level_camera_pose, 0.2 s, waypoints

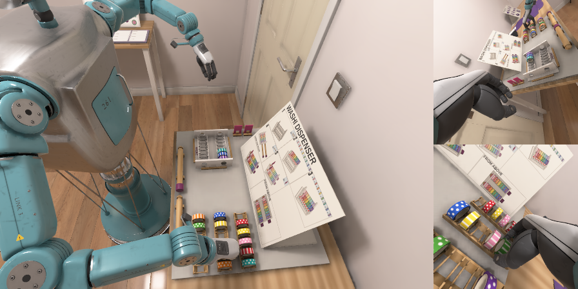R 47 722 149, 0 100 -1, 100 0 9, 21, tips 15 22 124, 15 72 125, 7 44 70. L -19 545 837, 17 99 2, -64 9 76, 16, tips 16 -31 124, 24 -62 125, 6 -62 125. Base. Camera 760, 3 78 63, 100 -4 0
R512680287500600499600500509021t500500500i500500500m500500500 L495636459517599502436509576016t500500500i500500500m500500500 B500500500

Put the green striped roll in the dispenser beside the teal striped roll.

R512676287500600499600500509006t501513498i501487498m500500497
